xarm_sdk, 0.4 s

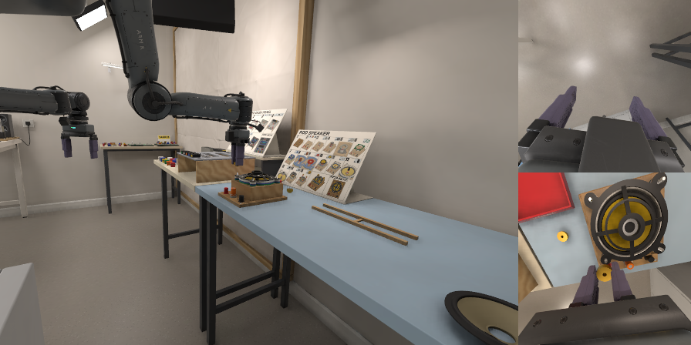R 381 -456 932, 1 0 -100, -84 -54 -1, 25. L 428 180 926, 0 0 -100, 0 -100 0, 94. Camera -510 -545 1055, 98 0 -18, 1 -100 4
right.set_servo_cartesian([381.2, -456.3, 931.9, -179.6, 0.0, -57.6])
right.set_gripper_position(225)
left.set_servo_cartesian([428.1, 179.6, 925.6, 180.0, 0.0, 0.0])
left.set_gripper_position(850)

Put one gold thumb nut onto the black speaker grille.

right.set_servo_cartesian([309.3, -507.7, 933.5, -179.9, 0.0, -57.5])
right.set_gripper_position(0)
left.set_servo_cartesian([428.0, 179.6, 925.6, 180.0, 0.0, 0.0])
